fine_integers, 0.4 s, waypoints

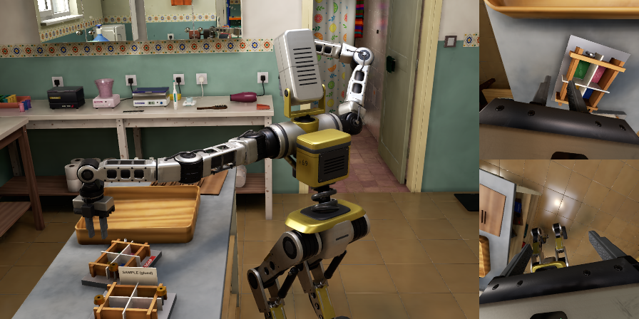R 356 -190 364, 0 0 -100, 0 -100 0, 110. L 61 782 108, 0 0 -100, -71 -71 0, 33. Base. Camera -1294 1078 831, 80 -48 -35, -52 -85 -3
35558,-19000,36380,-31410,9,-10,11000,6065,78231,10819,-28968,12034,-4,3258,0,0,0

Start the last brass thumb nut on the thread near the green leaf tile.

35621,-19003,36326,-31414,9,-5,11000,8436,75849,10713,-29547,10533,7,3859,0,0,-4
